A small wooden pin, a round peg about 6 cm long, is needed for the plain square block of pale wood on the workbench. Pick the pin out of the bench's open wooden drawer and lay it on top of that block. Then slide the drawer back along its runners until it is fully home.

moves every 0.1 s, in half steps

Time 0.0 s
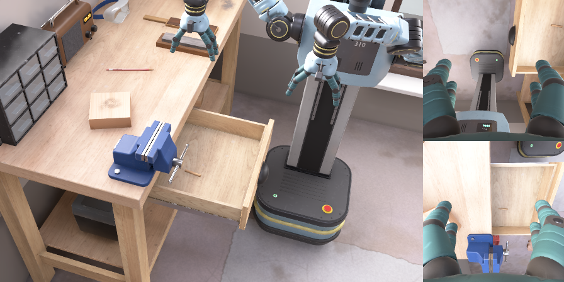C544 R501700558500600500596500471112t519434631i519566631m481566631r481434631e532655627 L586694502500600500404500528112t519566631i519434631m481434631r481566631e650665534

R503498503 L504500502
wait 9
R501500501
R494506508496500498500
R479518519492498494500e479532522
R465536530486494488500e463558537
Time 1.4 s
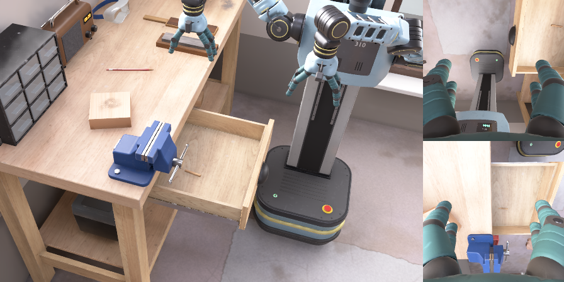C544 R499701559502600497596497472112t519434631i519566631m481566631r481434631e531657629 L586694502500600500404500528112t519566631i519434631m481434631r481566631e650665534

R458558534481488482500e447586546
R459584524477480478500e436614543 L501498504
R472608499473470476500e430638527
R493624463471456478500e426656500
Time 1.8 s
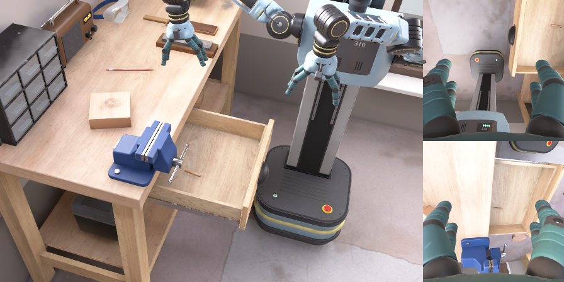C544 R493715562516598485597482484112t519434631i519566631m481566631r481434631e522673636 L585693502500600500404500528112t519566631i519434631m481434631r481566631e650665535

R522626420472444482500e429658464
R555614379474430489500e434650425
R584588349473420497500
R607556333473416509500e462600367 Le496504501
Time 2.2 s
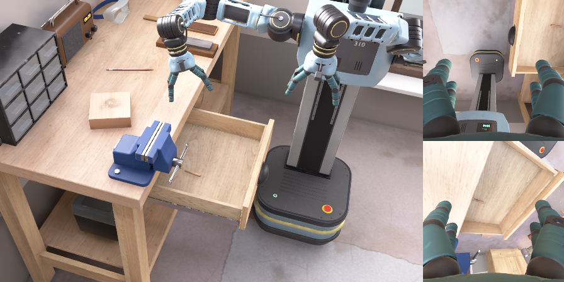C544 R500733543529593480594476525112t519434631i519566631m481566631r481434631e511697627 L585693502500600500404500528112t519566631i519434631m481434631r481566631e650665534

R620526335475416517500e475568357
R624498348476420527500e490532359 Le496504501
R614480370479430530500e500508373
R596472401483444529500e506494400
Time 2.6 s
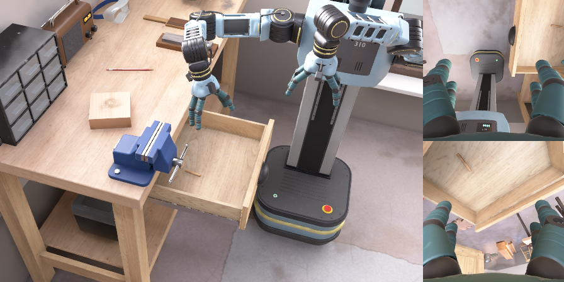C544 R517734522527594481579490561112t519434631i519566631m481566631r481434631e508706605 L586693502500600500404500528112t519566631i519434631m481434631r481566631e650665534

R569474431488460522500e507490428
R541482462491476514500e506490456
Re504494480
R509496495
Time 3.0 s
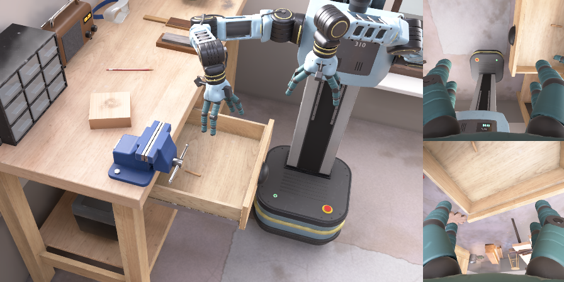C544 R525731513521596480567501574112t519434631i519566631m481566631r481434631e509704596 L585693502500600500404500528112t519566631i519434631m481434631r481566631e650665535

hold
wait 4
R503498503
R504496504
hold
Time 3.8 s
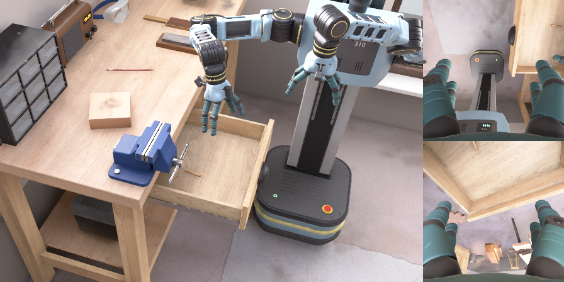C544 R525731513521596479567501574112t519434631i519566631m481566631r481434631e509704596 L585693502500600500404500528112t519566631i519434631m481434631r481566631e650665534

hold
hold
hold
R494524508504496510500t500512500i500488500m500488500r500512500
R484550515510494520500
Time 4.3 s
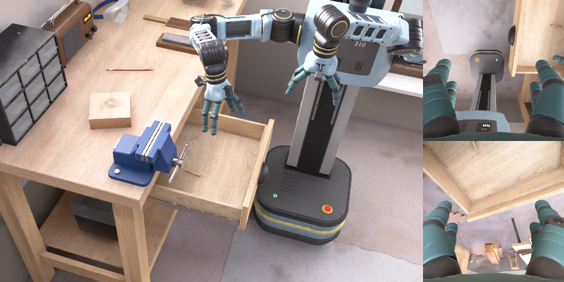C544 R525732513520596480567502575111t519437632i519564632m481564632r481436632e509704596 L585693502500600500404500528112t519566631i519434631m481434631r481566631e650665534

R472576520514490530500t500511500i500489500m500489500r500511500
R465592521520486536500t500510499i500490499m500490499r500510499
R462598521521484541500t500511498i500490500m500490500r500510500
R460602518524484541500t500511493i500489495m500489495r500511495
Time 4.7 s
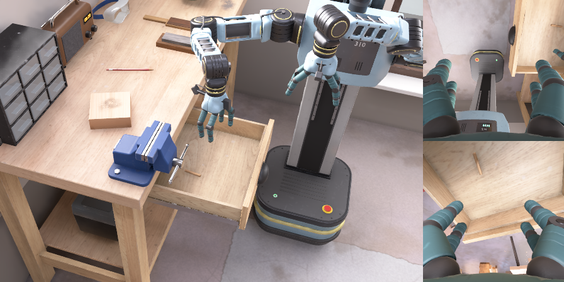C544 R519745516504599490561506579080t519453631i519549631m481549631r481451631e509706596 L585693502500600500404500528112t519566631i519434631m481434631r481566631e650665534

R457602512524484541500t500515485i500488488m500489488r500512488
R457602507525482542500t500515483i500484483m500484483r500516483
R453602499527484541500t500512486i500486484m500486484r500514484
R452602495527484541500t500509491i500489488m500488488r500511488
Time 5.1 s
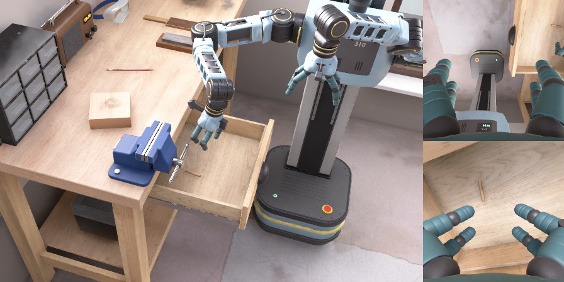C544 R512762518482598503552507585045t519471613i519532617m481532617r481468617e510710592 L585693502500600500404500528112t519566631i519434631m481434631r481566631e650665534

R448602488528484539500t500509496i500491492m500491492r500509492
R447600484527484538500t500503498i500492496m500492496r500508496
R451590480525486534500t500505499i500495498m500495498r500505498
R458576481521488529500t500503500i500496499m500496499r500504499
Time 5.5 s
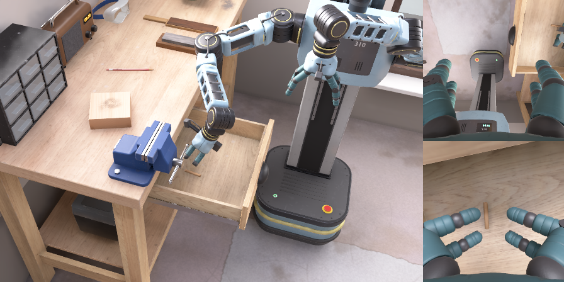C544 R502778516463591516543502590028t519478609i519522610m481522610r481478610e514716582 L585693502500600500404500528112t519566631i519434631m481434631r481566631e650665534

R472550485513492520500t500502499i500497498m500497498r500503498
Rt500504498i500493496m500493496r500507496 L506500503
R496508498t500502499i500498499m500498499r500502499
R500500500500498503500t500504499i500495498m500495498r500505498
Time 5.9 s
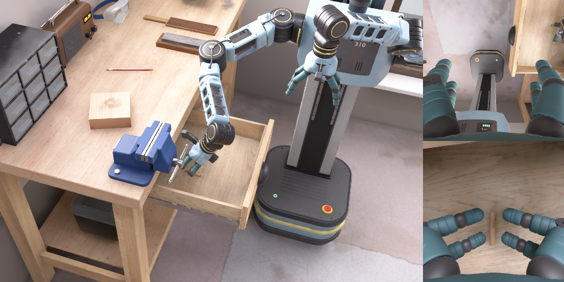C544 R499785514455587520540500592019t519482608i519518607m481518607r481482607e517719577 L586693502500600500404500528112t519566631i519434631m481434631r481566631e650665534

R501498501t500499501i500502502m500502502r500498502
Ri500502502m500502502r500498502
R501502501
R500518500t500499501e505502490
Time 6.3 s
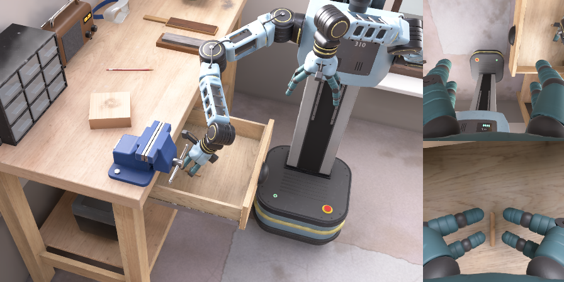C544 R498785514454587520540500592021t519481609i519519609m481519609r481481609e517719577 L586693502500600500404500528112t519566631i519434631m481434631r481566631e650665534

R500536500
R500542497
R500538500
R501526501
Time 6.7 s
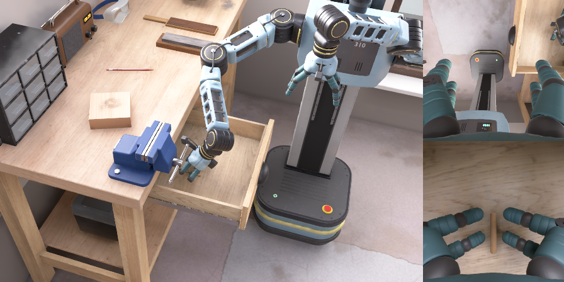C544 R498792513454586520540500592022t519481609i519519609m481519609r481481609e518720575 L586693502500600500404500528112t519566631i519434631m481434631r481566631e650666535

hold
hold
hold
hold
Rt500505500i500495500m500495500r500505500
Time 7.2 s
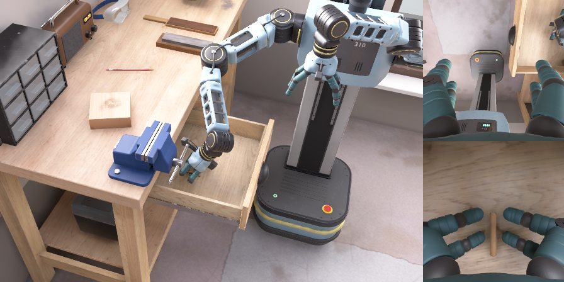C544 R498793513454587520540500592022t519481609i519519609m481519609r481481609e519721575 L586693502500600500404500528112t519566631i519434631m481434631r481566631e650666535

hold
Rt500505500i500495500m500495500r500505500
Rt500505500i500495500m500495500r500505500
Rt500505500i500495500m500495500r500505500
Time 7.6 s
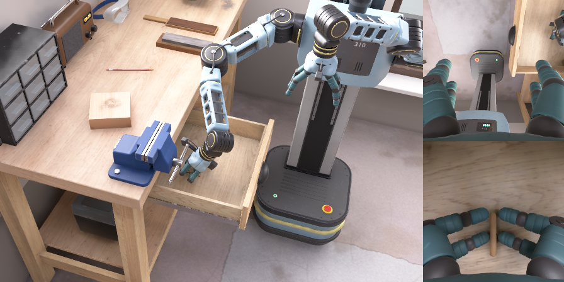C544 R498793513454587520540500592010t519487609i519514609m481514609r481486609e519721575 L586693502500600500404500528112t519566631i519434631m481434631r481566631e650666535

Rt500505500i500495500m500495500r500505500
Rt500505500i500495500m500495500r500505500
Rt500505500i500495500m500495500r500505500
Rt500504500i500495500m500501500r500499500
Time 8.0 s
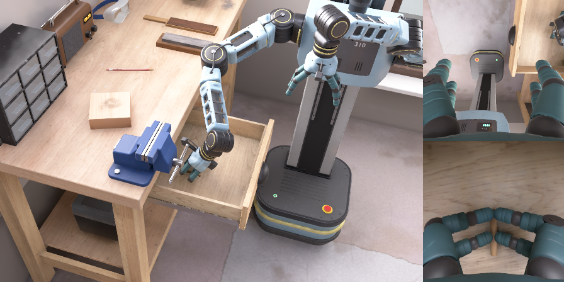C544 R498793513454587520540500592000t519493609i519508609m481509609r481491609e519721575 L586693502500600500404500528112t519566631i519434631m481434631r481566631e650666535

R503498500t500500499i500499499m500499499r500501499
R503496500t500500498i500499498m500498498r500502498
hold
R501494501t500502499i500498499m500497499r500504499
R501490501i500498499m500497499r500503499
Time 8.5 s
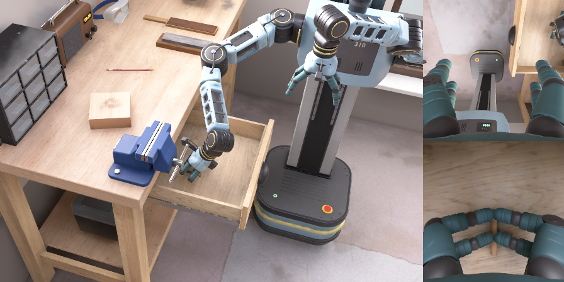C544 R498792513454587520540500592000t519494608i519507608m481508608r481492608e519721575 L586693502500600500404500528112t519566631i519434631m481434631r481566631e650666535

R501486501
R501480501
R501472501
R503460500
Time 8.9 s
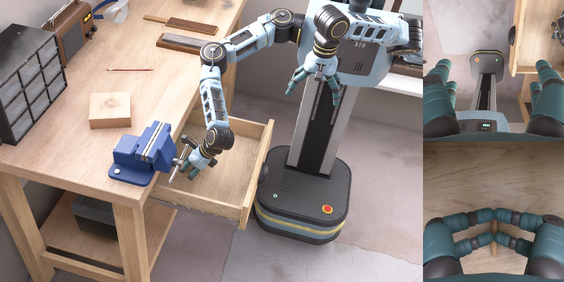C544 R498789513454587519539500592000t519494609i519507608m481508609r481492609e518720576 L586693502500600500404500528112t519566631i519434631m481434631r481566631e650666535

R503454500
R501462501
hold
hold
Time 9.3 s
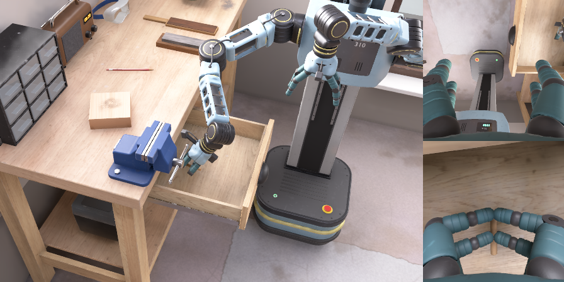C544 R498784513454587519540501592000t519494609i519507608m481508609r481492609e517718577 L586693502500600500404500528112t519566631i519434631m481434631r481566631e650666535

hold
hold
R514472512501496499500
R523444522500492497500
R531410534500486497500
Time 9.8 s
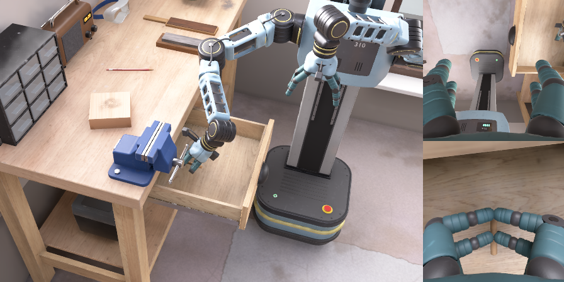C544 R499781514454587519538500593000t519494609i519507608m481508609r481492609e516716579 L586693502500600500404500528112t519566631i519434631m481434631r481566631e650666535

R531388545499480496500
R522374550500474494500
R509368554502470493500t500501499
R488366552502466493500i500499499
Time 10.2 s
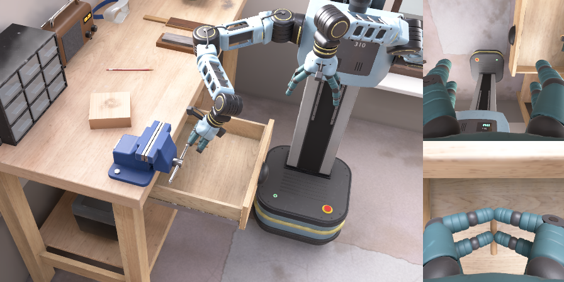C544 R503762521454588512525500597000t519494609i519507608m481508609r481492609e511710589 L586693502500600500404500528112t519566631i519434631m481434631r481566631e650666535

R467370552502462493500
R443380550500458494500
R420390546499454496500
R402408541499452496500
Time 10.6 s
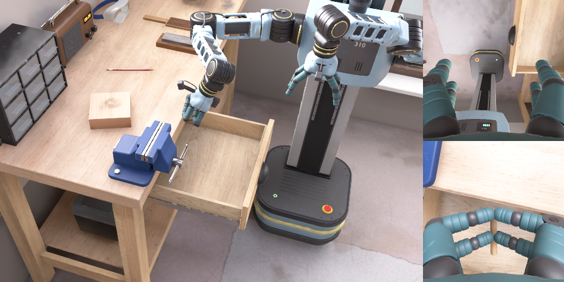C544 R495743529456590502503499600000t519494608i519507608m481508609r481492609e508704603 L586693502500600500404500528112t519566631i519434631m481434631r481566631e650666534

R388422535499452499500
R377438529499454501500
R370450524497456503500
R363464520498456504500
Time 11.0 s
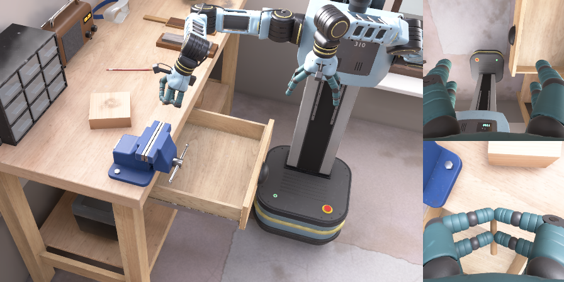C544 R479733533459591492480500598000t519494608i519507608m481508609r481492609e508702612 L586693502500600500404500528112t519566631i519434631m481434631r481566631e650666534

R359474518497456506500
R358486514495458507500
R359496512497458508500i500498499
R359508510495460510500
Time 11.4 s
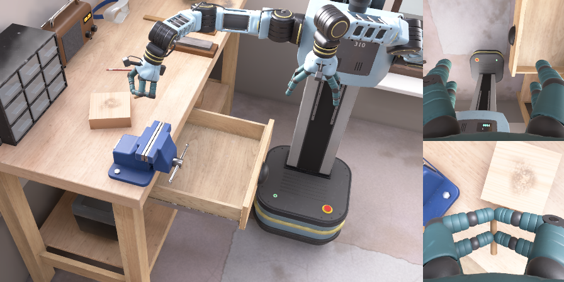C544 R454730535461590479455502589000t519494608i519507608m481508609r481492609e508702612 L586693502500600500404500528112t519566631i519434631m481434631r481566631e650666534

R365518507497460511500e501496453
R382530505497464511500e503496451
R409538505497470511500
R443540503497480508500
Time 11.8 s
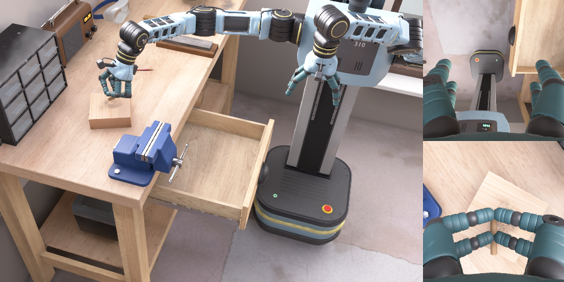C544 R434734536463588470438501578000t519494608i519507608m481508609r481492609e508701605 L585693502500600500404500528112t519566631i519434631m481434631r481566631e650665534

R472538502
R490534501498496504500
R499532501
hold
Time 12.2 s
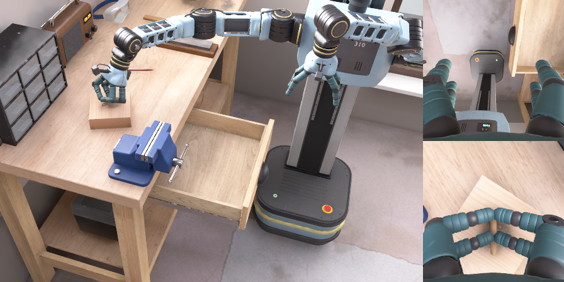C544 R430740536463587467434500575000t519494608i519507608m481508609r481492609e508703604 L586693502500600500404500528112t519566631i519434631m481434631r481566631e650665534

R504512502
hold
hold
hold
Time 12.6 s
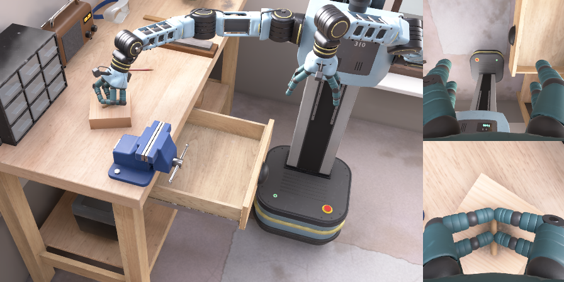C544 R430741536462587467434500575000t519494608i519507608m481508609r481492609e508703604 L586693502500600500404500528112t519566631i519434631m481434631r481566631e650665534

hold
Rt500499500i500500499m500498499r500501499
Rt500495500i500504500m500502499r500497499
Rt500491501i500508501m500507500r500493500
Rt500491501i500508501m500508501r500492501
Rr500494501
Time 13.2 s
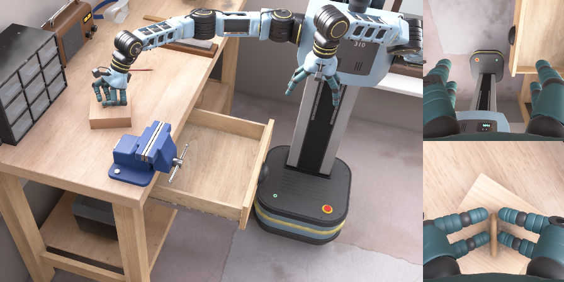C544 R430742536462587467434500575013t519485609i519514609m481514609r481486609e508703604 L585693502500600500404500528112t519566631i519434631m481434631r481566631e650665534

Rt500498500m500503500
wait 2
R503490500
R503476500
R514462501500498500500
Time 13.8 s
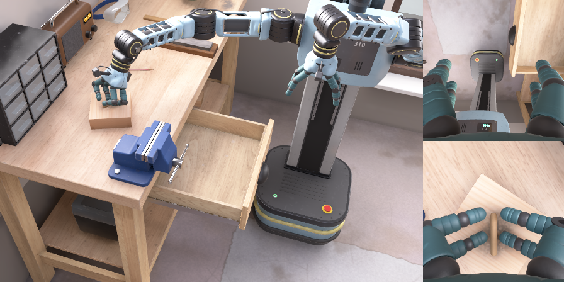C544 R430741536462587467434500575016t519484609i519516609m481516609r481484609e508703604 L586693502500600500404500528112t519566631i519434631m481434631r481566631e650665534

R533456500503498500500
R562460497504496499500
R597470493506494497500
R625482491509492498500
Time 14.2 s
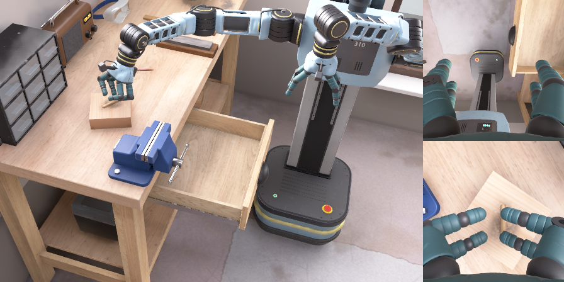C544 R438734535463587468433499574016t519484609i519516609m481516609r481484609e508702609 L586693502500600500404500528112t519566631i519434631m481434631r481566631e650665534

R642492489510492496500
R650500489509492495500
R652504488509492495500
R652508488509492495500
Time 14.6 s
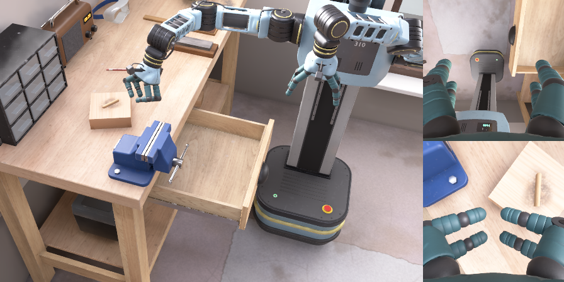C544 R460734533465589470430496571016t519484609i519516609m481516609r481484609e508702618 L586693502500600500404500528112t519566631i519434631m481434631r481566631e650665534

R653512489510492493500
R653514489510490493500
R653516489510490493500
R652516488510490493500
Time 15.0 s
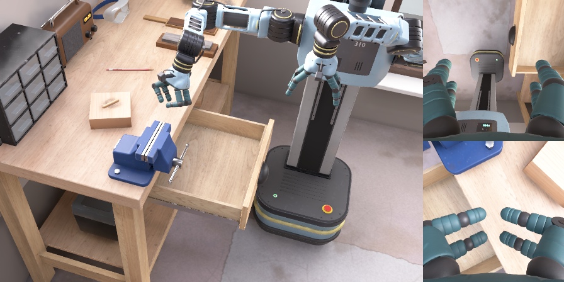C544 R484736530469591473426494567016t519484609i519516609m481516609r481484609e509702619 L586693502500600500404500528112t519566631i519434631m481434631r481566631e650665534

R652518488510490493500
R652520488509490492500
R650524489509492492500
R650526489510490493500e497500446 Le497502503
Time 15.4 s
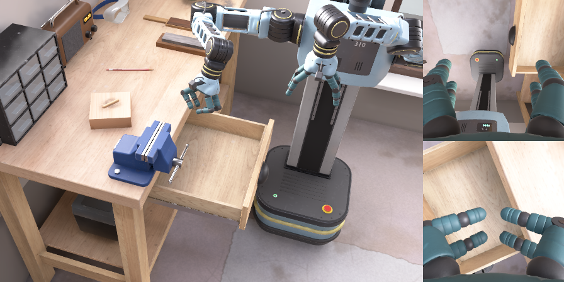C544 R507739528473593476423493563016t519484609i519516609m481516609r481484609e508703615 L586693502500600500404500528112t519566631i519434631m481434631r481566631e650665534

R650528489510490493500
R650530489510490493500
R650532489510490493500
R649534491510490493500
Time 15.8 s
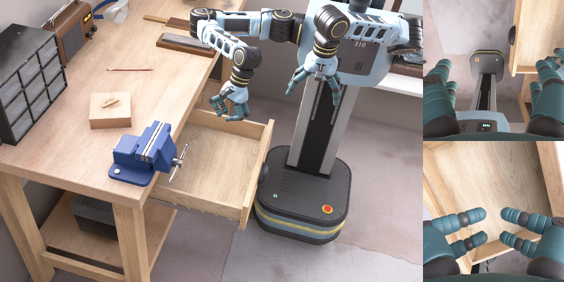C544 R531744526476595480420492559016t519484609i519516609m481516609r481484609e508703603 L586693502500600500404500528112t519566631i519434631m481434631r481566631e650665535

R648538492509488492500
R648540492509488492500e523508398
R646544493509488492500
R643548493512488492500
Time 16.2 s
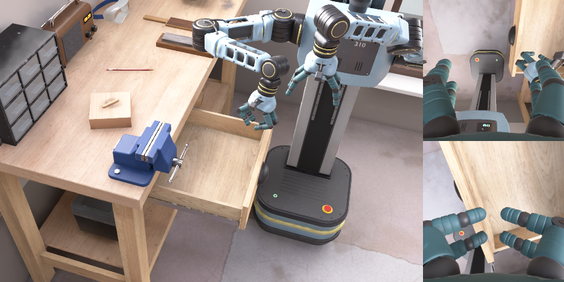C544 R554750525481597484416492553016t519484609i519516609m481516609r481484609e511705587 L586693502500600500404500528112t519566631i519434631m481434631r481566631e650665535

R640554493510486491500
R638560493510486491500
R635568496512484489500
R628580497512484489500
